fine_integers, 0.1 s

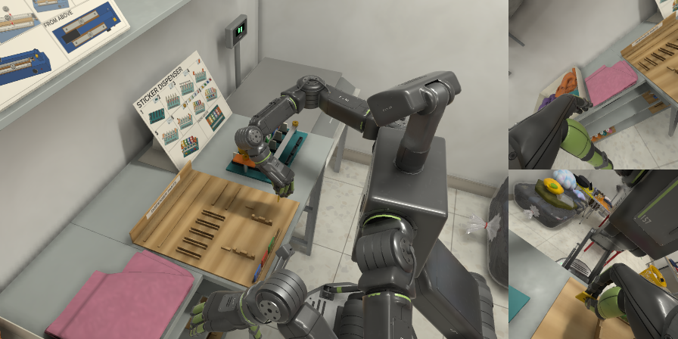R 344 -97 864, 0 1 -100, -100 9 0, 0, tips 15 38 124, 24 53 126, 7 54 125, -10 41 60, -22 41 54. L 311 439 1020, -1 0 -100, -100 0 1, 96, tips 15 12 123, 21 -106 124, 4 -106 125, -13 -107 122, -28 -104 102. Base. Camera 147 783 1792, 23 -70 -68, -95 -31 0
34389,-9718,86412,-21159,23131,24,42,1512,3812,12439,2366,5320,12599,671,5389,12542,-972,4101,5989,-2158,4066,5401,31107,43937,102001,22140,-22156,-77,9600,1505,1200,12308,2111,-10566,12423,397,-10619,12530,-1255,-10691,12154,-2816,-10437,10222,0,0,0

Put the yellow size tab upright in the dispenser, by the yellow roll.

35552,-14940,86458,-21180,23173,45,0,1593,4445,12253,2282,4955,12478,638,5191,12447,-981,4066,6048,-2137,4065,5390,31089,43958,101982,22149,-22161,-92,9600,1503,1196,12309,2112,-10564,12424,397,-10618,12530,-1257,-10691,12154,-2816,-10437,10222,18,-7,2
